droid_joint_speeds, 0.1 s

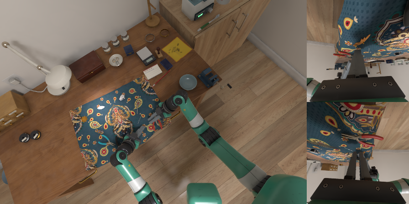R joints 11 57 64 -134 103 122, 553 -133 797, 29 65 -70, -91 41 0, 8. L joints -11 65 39 -139 81 119, 565 -70 773, 21 -70 -68, 96 28 0, 0. Torso joints 95. Base. Camera 353 -63 1697, 28 -17 -95, -74 -66 -10

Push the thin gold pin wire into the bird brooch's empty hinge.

[-0.02, 0.10, -0.46, 0.07, -0.16, -0.36, 0.89, -0.01, -0.04, 0.04, 0.00, 0.00, 0.01, 1.00, 0.000, 0.000, 0.000, 0.00]
